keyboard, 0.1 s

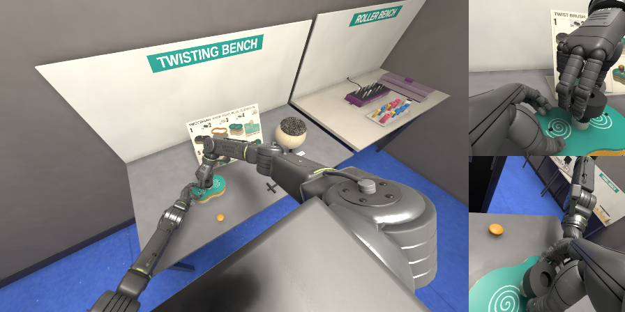R -133 686 370, 0 100 0, -55 0 -84, 52, tips 12 6 104, 20 71 106, 5 69 105, -8 34 56, -18 33 50. L -178 723 344, 56 70 44, 54 10 -84, 42, tips 14 -12 104, 20 -67 105, 5 -67 105, -8 -34 56, -17 -33 50. Base. Head -31 52. Camera 790, 0 79 62, 100 0 0

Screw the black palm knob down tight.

R> f1 e10 x4 index 0 -2 0 middle 0 -2 0 L> x1
